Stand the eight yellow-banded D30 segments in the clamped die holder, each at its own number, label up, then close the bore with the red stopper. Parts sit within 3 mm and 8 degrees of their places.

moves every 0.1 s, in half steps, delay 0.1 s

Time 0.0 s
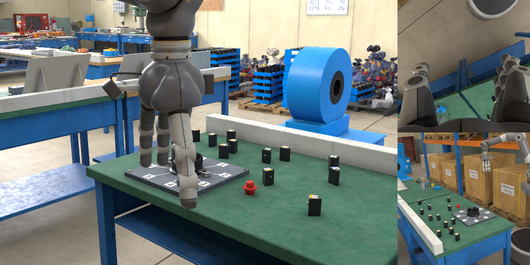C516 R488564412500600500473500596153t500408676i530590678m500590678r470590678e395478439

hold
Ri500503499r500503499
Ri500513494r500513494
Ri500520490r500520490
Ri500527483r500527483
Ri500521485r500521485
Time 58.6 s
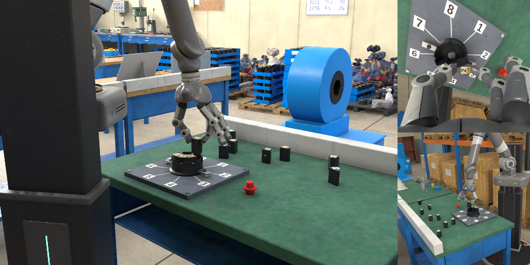C516 R497598583508600497593491464027t500474675i530595677m500524677r470594676e460440556

R497508500
R497508500
R499508501
R499510501
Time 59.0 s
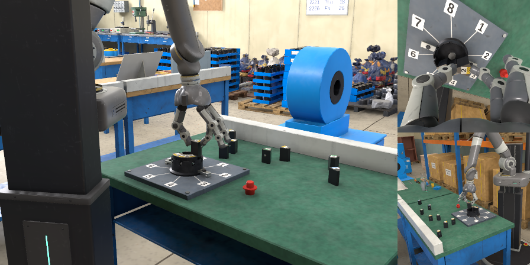C516 R497600583508600497593491464027t500474675i530595677m500524677r470594676e461441558

R499510501
R500508500
R500508500
R499508499
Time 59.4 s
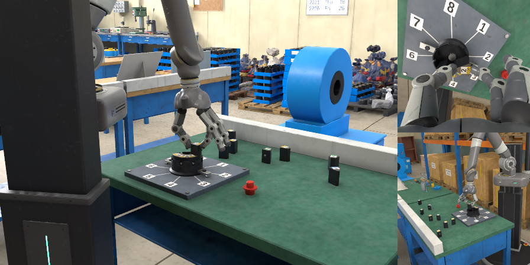C516 R497603583508600497593491465027t500474675i530595677m500524677r470594676e463443560

R500508500
R500508500
R500508500
R500508500
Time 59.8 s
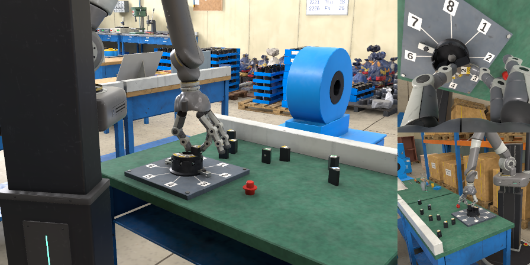C516 R497605583508600497593491465027t500474675i530595677m500524677r470594676e464444562

R500510500
R500510500
R500508500
R500508500
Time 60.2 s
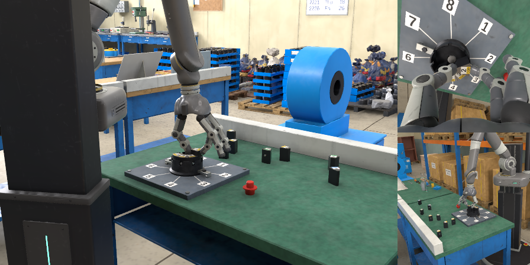C516 R497608583508600497593491464027t500474675i530595677m500524677r470594676e465446564

R499508499
R500508500
R500510500
R500510500
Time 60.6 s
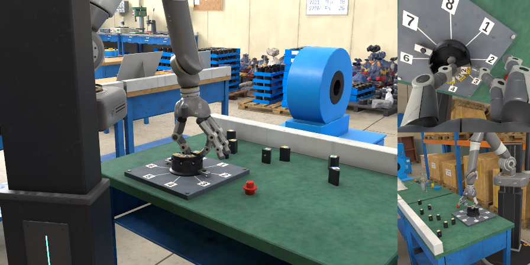C516 R497610583508600497593491465027t500474675i530595677m500524677r470594676e467447566

R500506500
hold
hold
R501500499t500506499m500492498
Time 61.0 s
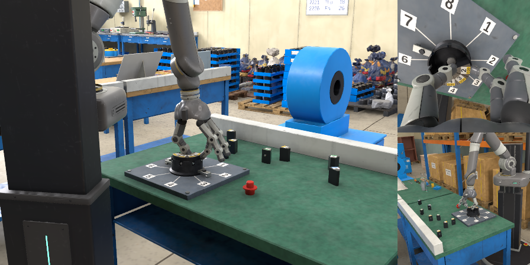C516 R497611583508600497593491465027t500474676i530595677m500524677r470594676e467448567

R503500497t500499500m500499500
Rt500499500m500502500
Rt500498500m500502500
hold
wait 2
